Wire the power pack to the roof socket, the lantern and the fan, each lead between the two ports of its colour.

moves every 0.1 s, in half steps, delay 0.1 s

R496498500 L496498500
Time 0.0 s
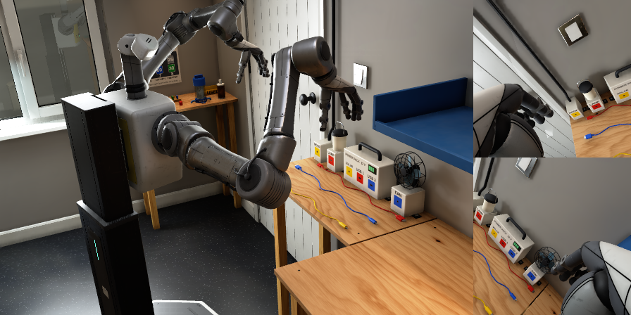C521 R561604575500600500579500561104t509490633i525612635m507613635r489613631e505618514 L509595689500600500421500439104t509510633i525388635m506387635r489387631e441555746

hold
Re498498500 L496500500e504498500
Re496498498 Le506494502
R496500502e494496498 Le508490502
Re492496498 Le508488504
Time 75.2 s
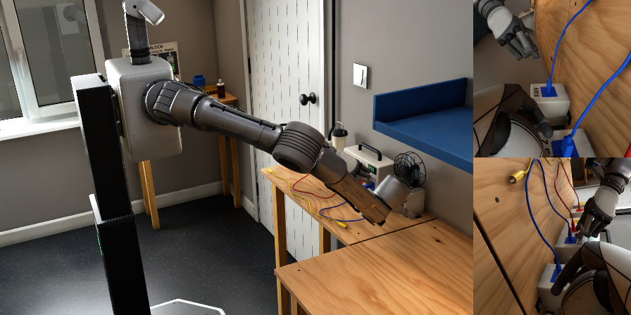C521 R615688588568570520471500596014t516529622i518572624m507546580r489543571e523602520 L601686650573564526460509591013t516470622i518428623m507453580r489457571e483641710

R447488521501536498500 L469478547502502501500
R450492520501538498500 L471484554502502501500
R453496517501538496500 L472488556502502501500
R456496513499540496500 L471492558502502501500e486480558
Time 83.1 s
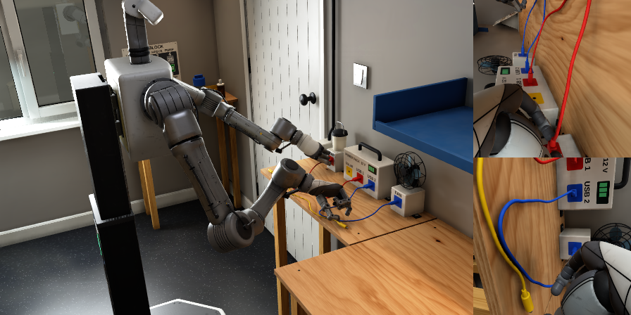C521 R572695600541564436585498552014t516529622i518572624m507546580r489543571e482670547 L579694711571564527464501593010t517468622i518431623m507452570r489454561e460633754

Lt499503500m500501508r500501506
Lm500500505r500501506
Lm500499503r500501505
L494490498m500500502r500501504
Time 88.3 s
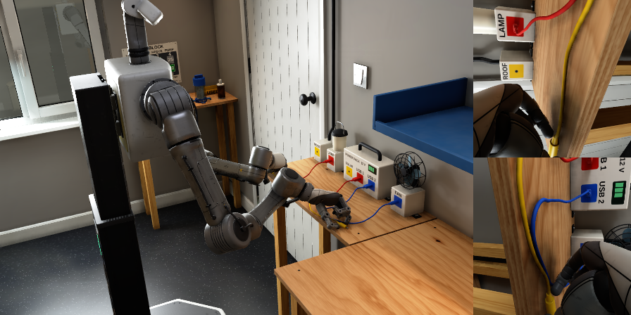C521 R572703600542564436585498553014t516529622i517573624m507546580r489543571e480671548 L522703717471564571408502461014t516471622i518428623m507453580r489457571e438673714

hold
Rt500501500 Li499500500
Rt500502500i500497500 Li500501500
Rt501505500i501494500 Lt501496500i501504500
hold
Rt501505500i501494499 Li501505500
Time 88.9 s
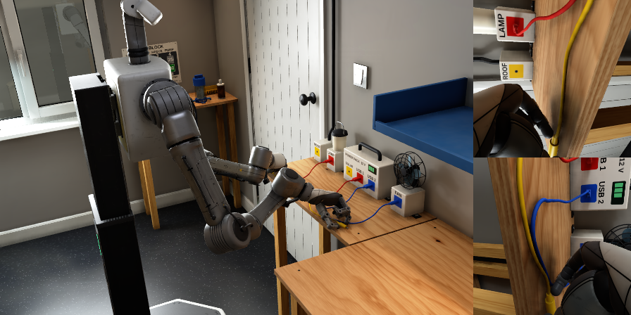C521 R572703600542564436585498553011t517532622i518571625m507546580r489543571e480671548 L522703717471565571408502461013t516470622i518429623m507453580r489457571e438673714

Rt501505500i501493499 Lt501496500
Rt501505500 Lt501496500i501505500
Rt501505500i501494499 Lt501496500i501505500
Rt501505500i501494500 Lt501495500i501506500
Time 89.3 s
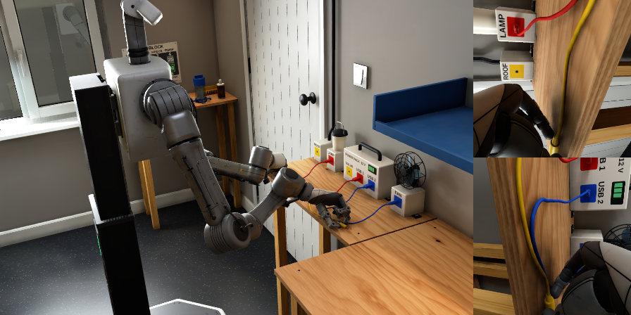C521 R572703600542564436585498553004t517536622i518567624m507546580r489543571e480671548 L522703717471565571408502461009t517467622i518431624m507453580r489457571e438673714

Rt501505500i501494500
Rt501505500i501494500 Lt501495500i501506499
Rt500502499i500497498 L496506501t501495500i501507499
Rt500506498i501493497m500501499r500500499
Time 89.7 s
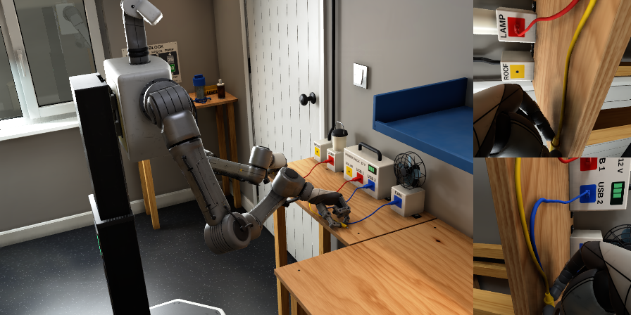C521 R572702600542564436585498553000t518540623i518564625m507546580r489543571e480671548 L522703717472565571408503461003t518463622i518433624m507453580r489457571e438673714

Rt501509497i502489495m500500496r500500497 Lt501495500i501506499
Rt501510497i502488495 Lt501495500i501507499
Rt501510496m500500497r500500497 Lt500499500i501504499
Rt501510496m500500497r500500497 Lt500496499i501504498r500500499
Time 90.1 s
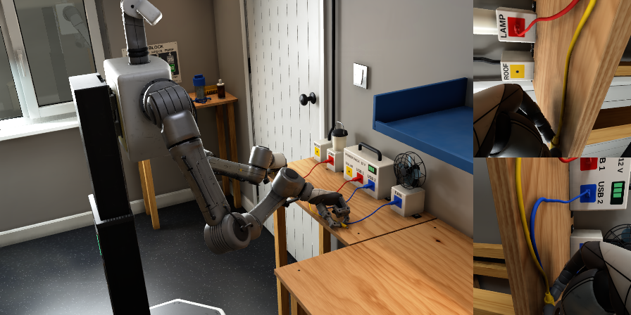C521 R572702600542564436585498553000t518540622i519563624m507547576r489543568e480671548 L522702717471565571408503461000t518461623i518436625m507453580r489457571e438673714

Rt501510496m500500497r500500497 Lt501493497i502508496m500500497r500500497
Rt501510497m500500497r500501497 Lt501490496i502510495r500500497
Rt501510497m500500497r500501497 L497506501t501491497m500500496r500500497
R498498499 L497498501t501492497m500500497r500500497
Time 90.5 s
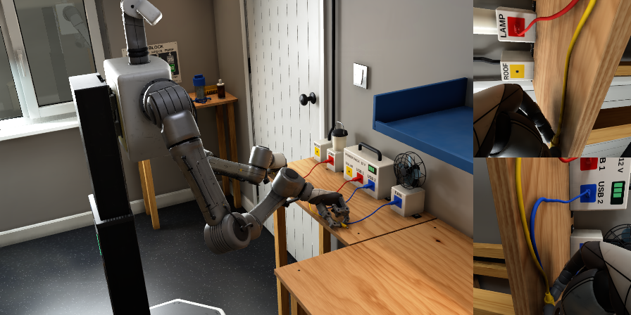C521 R572702600542564436585498553000t518540622i519563624m507547573r489544564e480671548 L522703717471565571408502461000t518460622i519437624m507453577r489457569e438673714

R498490499t501510496m500500497r500501497 L496490501t501492497m500500497r500500497
R498482499 L497484501t501492497m500500497r500500497
R496474499t501507498i502492497m500501498r500501498 L496478499t500494499i501506498m500500497r500499497
R485472500502504494500t500505499i501495498r500501500 L492478493502500494500t500497499i500503499m500500497r500499497
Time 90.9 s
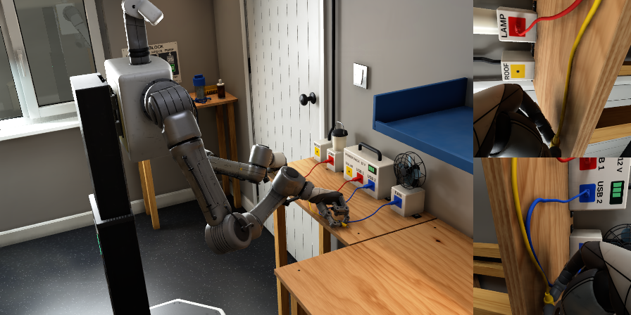C521 R572700600542565436585498553000t518541622i519562624m507547569r489545561e481671547 L522701717471565571408502461000t518460622i519437624m507453573r489456565e438673714

R475474500506508489500m500501501r500500501 L486480485506502489500m500499497r500499498
R463484503510512482500t501505498i501494497r500500502 L481488479508502482500i501504498m500499499r500499499
R458494501512516476500e463514505 L478494476510502476500r500499500e478506504
R458504501512518474500t501506498i501493497 L477504478512502474500t500496499
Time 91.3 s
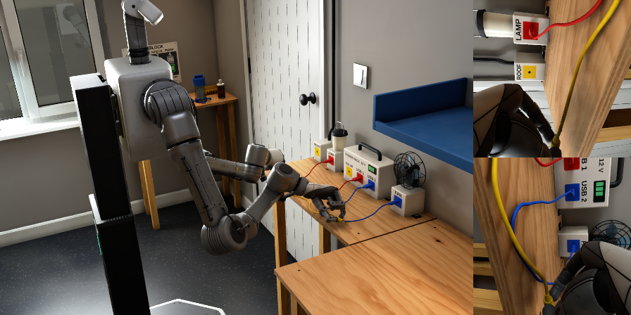C521 R566696600543564437587487547000t518540623i519563624m507548570r489546562e474673548 L520697713479564573408513462000t518460622i519437624m507452570r489455562e434674714

R464510501510516476500t501507498 L481510481512502476500r500500501
R474516502506512481500t501508497i501492496m500500499r500500499 L488512486508502482500t501495499i501505498
R483518501504508489500t501509497i502491496r500501498 L492514491504502489500i500504498m500500499r500500499
R491512501502506494500t501509496i502490495m500500498 L495508496502500494500t500496498r500500499
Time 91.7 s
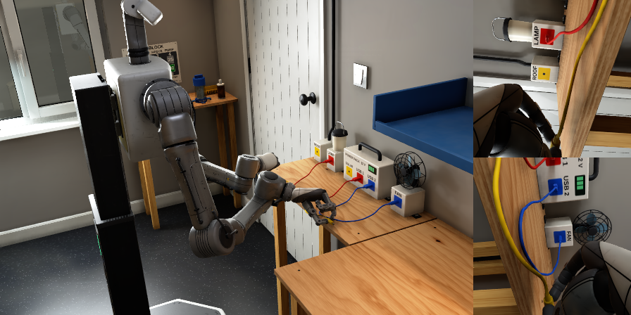C521 R560699600547561436588471536000t518540623i519563624m507548569r489546562e468676549 L517699710490561578411530465000t518460622i519437624m507452571r489455563e430676714

R496504501t500507498i501493497 Lm500500501r499500500
Rt500505499i500495498m499500500 Lr500500501
Rm500500502r500499501
Rt500505498r500499502
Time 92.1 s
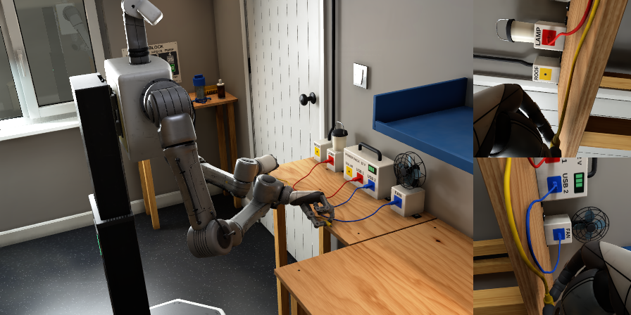C521 R559700600546561436589469535000t518540623i519563625m507548568r489547561e467676550 L517700710490561578412531465000t518460622i519437624m507452571r489455563e430676714

Rm500500502
R498500499
R499500497
hold
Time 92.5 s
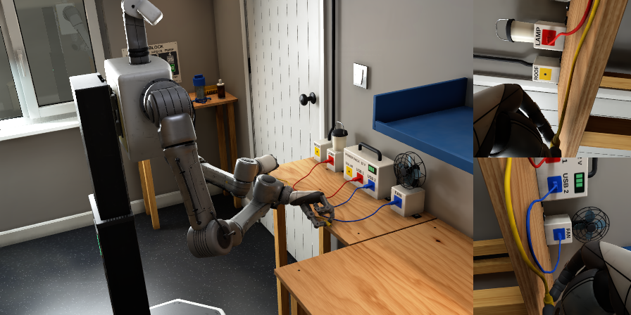C521 R559700600546561436589469535000t518540623i519563625m507548570r489546562e467676550 L517700710490561578412531465000t518460622i519437624m507452571r489455563e430676714

L498500499
hold
hold
R501504503 L501506503
R505508504 L503512505500502500500
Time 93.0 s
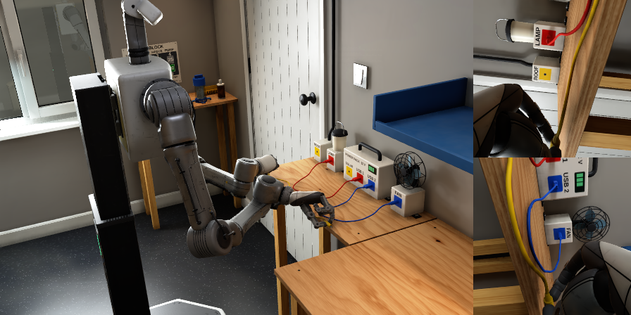C521 R560700600546561436589469535000t518540623i519563625m507548571r489546562e467676550 L517700710490561578412531465000t518460622i519437624m507452571r489455563e430676714

R505510504t500505498m500500501r500499501 L505512504
R503508503 L503510503
R501508503 L501508503
R501508503 L500510500
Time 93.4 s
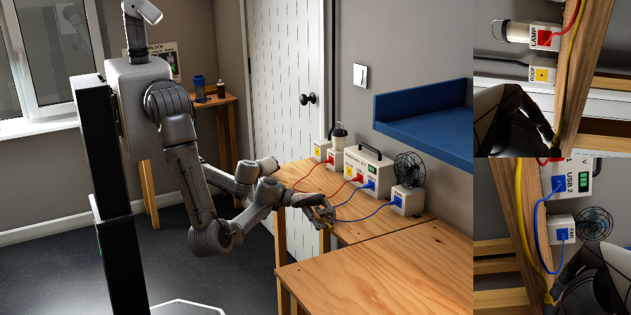C521 R561702600546561436589469535000t518540623i519563625m507548571r489545563e468676551 L518703710491561579411531466000t518460622i519437624m507452571r489455563e430676714

R501510503 L502512501r500500501
R503512503i501493497 L503512503t500495499i501506498r499500500
Rt500507498i501492496m500500499r500501499 L501512503t500495499m500500498r500499499
Rt500507498i501491496m500500498r500501498 L501510503t500494499i501507498r500499498
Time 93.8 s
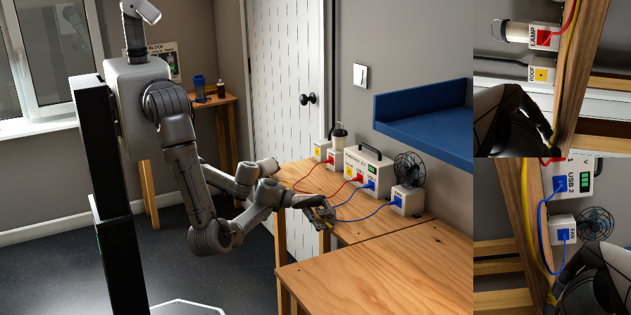C521 R561703601547561436588469534000t518540622i519563624m507548571r489545563e468676552 L518703710491561579412532466000t518460622i519436623m507452571r489455563e430675713

R500502500t500508498i502490496m500500497 L499504502t500493498i501509497m500500498r500499498
R496494499t500509497i502490495r500501498 L496496501t501493498m500499498
R492486498t500509497m500501499 L494488500i502509496r500500499
R490480497t500509497 L490482499t501493497
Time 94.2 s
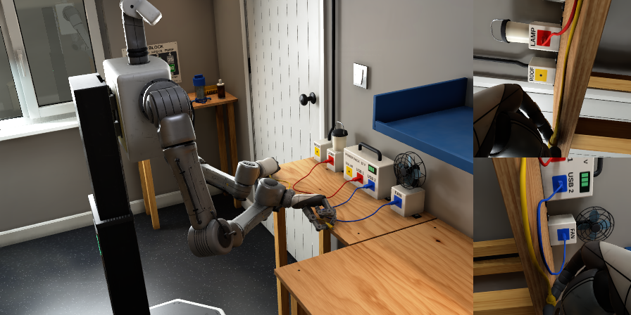C521 R561703601546561436589469535000t518540622i519563624m507548568r489546561e468676551 L518703710491561578411531466000t518460622i519437624m507451568r489453561e430676714

R490482497t500506498i501492497 L490484497t500495498i501506497e494502494
Rt500504499i501494498m500500501r500499501 Lt500497499i500504498m500501501r500500501
Rt500504499m500499502r500499502 Lm500501502r500501502
Rt500505498m500499503r500499503 Lm500501503r500501502
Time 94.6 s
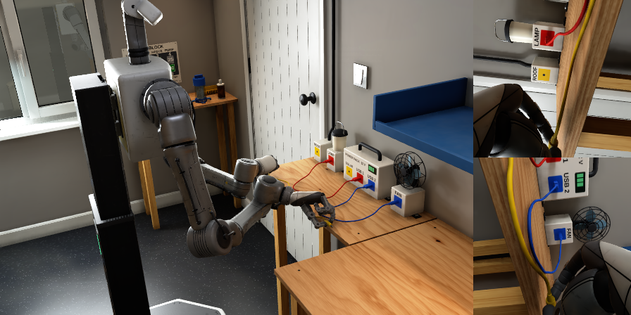C521 R560700600546561436589469535000t518540623i519563625m507549569r489546561e467676550 L517701710491561579411531466000t518460622i519437624m507452568r489454561e429676713

Rt500505498 Lr500501502
R497498501
R497498503
hold
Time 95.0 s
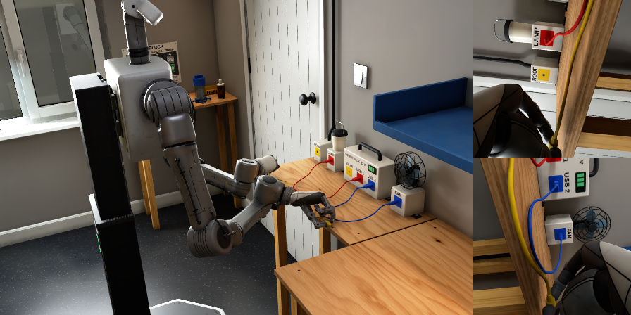C521 R560700600546561436589469535000t518539623i519563625m507548571r489545563e467676551 L517701710491561579411531466000t518460622i519436624m507452571r489455563e429676713

hold
hold
R497480501t500508498i501491496m500500501r500500501 L499480502t501493498i501507497m500500502r500500501
R498460506500498500500t501513495i503487493r499500500e513496498 L501462503500502500500t501489496i502511495m500500501r500500499
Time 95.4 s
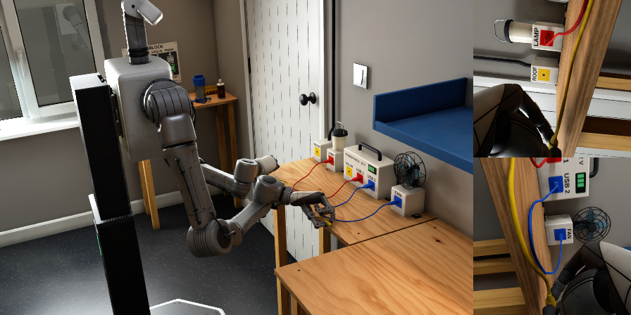C521 R560699600546561436589469535000t518540623i519563625m507548571r489545564e467676551 L517700710491561579411531466000t518460622i519437624m507452571r489455564e429676713

R502446520500490500500t501515495i503485492m500500499r500500498 L506446506499508502500t501487495i502513494m500500499r500499498e497500503
R506438535499482502500t501514494m500501497r500501497 L513440511499518504500t501487495m500500497e493500510
R508444547498472506500t501514495 L521446515498528506500t502486495i503514493r500499498
R510456554496466505500t501515494i503484491 L526458519500534506500t502483493i504517491m500499498
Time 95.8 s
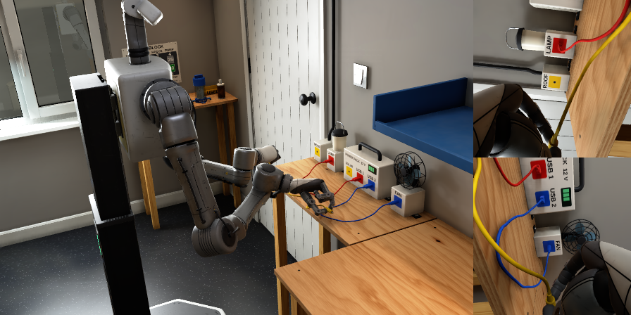C521 R562688607553562442584471546000t518540622i519562624m507549569r489546561e472675550 L521688712499562578407528477000t518460622i519437624m507452569r489454562e428675717

R512470556494462505500t502518492i504481489m500500499r500500499 L525470520500538506500t502480491i504519489
R512478556496460507500t502521491i505479488 L525478520498540506500t503478489i505522487
R512484556496460507500t502524489i505477486m500500499 L528484519498540506500t503475488i505524485m500500499
R512488556496462505500t503526487i506474483e545474483 L528490519500538506500t504473486i506526483
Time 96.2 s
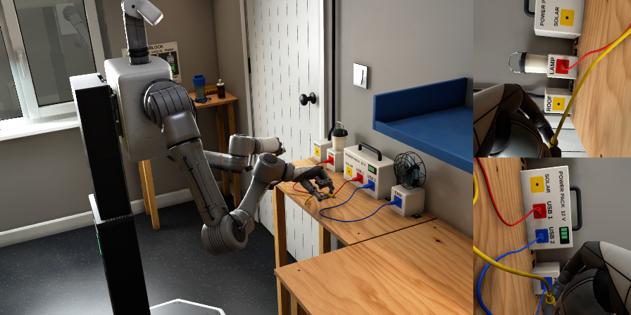C521 R565683620565562456569477569000t518540622i519562624m507549568r489546560e480671547 L528683716518563576403523504000t518459622i519437623m507451568r489454561e426671730

R512494556494462505500t503529485i506472481 L527494521502538507500t504473486r500500499
R514498555494462505500t503529485 L527496521502538507500t504473486e496456574
R514500557494460505500t503529485 L527500521500540508500t504473486
R514500557494460505500t503529485 L529502522500540508500t504473486
